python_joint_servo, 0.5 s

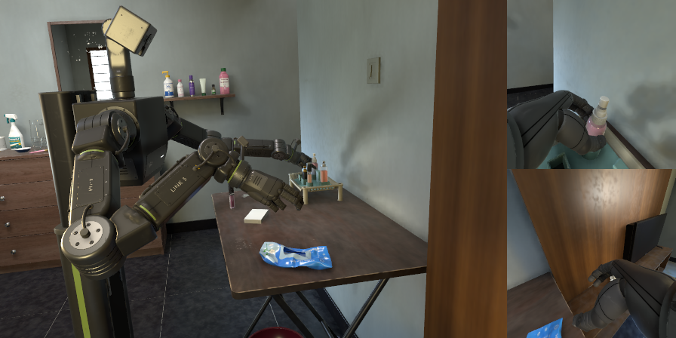R joints 11 53 -9 137 26 -78 102, 496 -252 982, 50 50 -71, 71 -71 0, 56, tips 13 5 104, 20 74 105, 5 73 105, -8 34 55, -18 33 50. L joints 39 55 -36 57 16 -34 119, 646 601 868, 78 -9 -62, -12 -99 -1, 26, tips 14 -18 104, 20 -57 105, 5 -57 105, -9 -36 48, -18 -34 44. Torso joints 693. Base. Camera 472 -1096 1252, -6 97 -22, 100 4 -6
right.servo_j([0.189, 0.927, -0.164, 2.383, 0.456, -1.355, 1.780])
right.gripper.move(0.056)
right.move_thumb(0.013, 0.005, 0.104)
right.move_index(0.020, 0.074, 0.105)
right.move_middle(0.005, 0.073, 0.105)
right.move_ring(-0.008, 0.034, 0.055)
right.move_little(-0.018, 0.033, 0.050)
left.servo_j([0.679, 0.953, -0.622, 0.999, 0.283, -0.599, 2.084])
left.gripper.move(0.026)
left.move_thumb(0.014, -0.018, 0.104)
left.move_index(0.020, -0.057, 0.105)
left.move_middle(0.005, -0.057, 0.105)
left.move_ring(-0.009, -0.036, 0.048)
left.move_little(-0.018, -0.034, 0.044)
torso.move(0.693)
base.move(0.000, 0.000, 0.000)

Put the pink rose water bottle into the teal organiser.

right.servo_j([0.192, 0.927, -0.164, 2.383, 0.457, -1.358, 1.780])
right.move_thumb(0.013, 0.004, 0.105)
right.move_little(-0.017, 0.033, 0.049)
left.servo_j([0.564, 0.759, -0.140, 0.996, 0.183, -0.649, 1.728])
left.gripper.move(0.012)
left.move_thumb(0.013, -0.027, 0.102)
left.move_index(0.020, -0.054, 0.104)
left.move_middle(0.005, -0.054, 0.104)
